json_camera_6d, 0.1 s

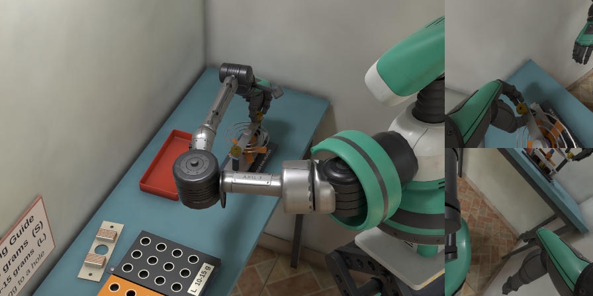R 466 99 1944, 0 71 70, -99 -12 12, 96, tips 15 -12 123, 21 106 124, 4 106 125, -12 107 122, -28 104 102. L 93 -91 1814, -1 72 70, -49 61 -63, 27, tips 15 -26 125, 24 -68 126, 7 -67 126, -10 -41 61, -21 -39 55. Base. Camera 2123, 0 -71 -70
{"right": {"position": [0.466, 0.099, 1.944], "rotation": [-0.172, 0.693, -0.700, -0.985, -0.120, 0.123], "gripper": 0.096, "thumb": [0.015, -0.012, 0.123], "index": [0.021, 0.106, 0.124], "middle": [0.004, 0.106, 0.125], "ring": [-0.012, 0.107, 0.122], "little": [-0.028, 0.104, 0.102]}, "left": {"position": [0.093, -0.091, 1.814], "rotation": [0.874, 0.347, -0.341, -0.486, 0.605, -0.630], "gripper": 0.027, "thumb": [0.015, -0.026, 0.125], "index": [0.024, -0.068, 0.126], "middle": [0.007, -0.067, 0.126], "ring": [-0.010, -0.041, 0.061], "little": [-0.021, -0.039, 0.055]}, "base": [0.000, 0.000, 0.000]}

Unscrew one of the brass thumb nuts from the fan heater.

{"right": {"position": [0.466, 0.099, 1.944], "rotation": [-0.172, 0.693, -0.700, -0.985, -0.120, 0.123], "gripper": 0.096, "thumb": [0.015, -0.012, 0.123], "index": [0.021, 0.106, 0.124], "middle": [0.004, 0.106, 0.125], "ring": [-0.013, 0.107, 0.122], "little": [-0.028, 0.104, 0.102]}, "left": {"position": [0.093, -0.092, 1.815], "rotation": [0.572, 0.575, -0.584, -0.820, 0.399, -0.410], "gripper": 0.027, "thumb": [0.015, -0.027, 0.125], "index": [0.024, -0.068, 0.126], "middle": [0.006, -0.066, 0.125], "ring": [-0.010, -0.040, 0.064], "little": [-0.020, -0.038, 0.057]}, "base": [0.000, 0.000, 0.000]}
